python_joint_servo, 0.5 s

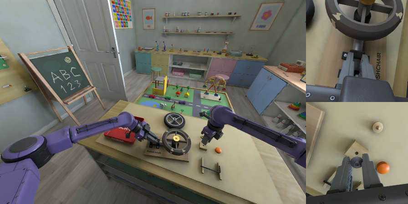R joints 97 74 81 114 -55 -106 -133, 453 -325 76, 0 0 -100, 45 -89 0, 22. L joints 87 35 82 94 -39 -57 -45, 483 -33 67, -14 -72 -68, -98 20 -1, 15. Torso joints 610. Base. Camera 134 -4 601, 80 -4 -60, -5 -100 0
right.servo_j([1.701, 1.292, 1.421, 1.988, -0.959, -1.854, -2.327])
right.gripper.move(0.022)
left.servo_j([1.512, 0.605, 1.432, 1.646, -0.677, -0.997, -0.780])
left.gripper.move(0.015)
torso.move(0.610)
base.move(0.000, 0.000, 0.000)

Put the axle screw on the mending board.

right.servo_j([1.650, 1.280, 1.390, 1.977, -1.043, -1.763, -2.367])
right.gripper.move(0.000)
left.servo_j([1.504, 0.593, 1.420, 1.634, -0.686, -1.000, -0.780])
left.gripper.move(0.014)
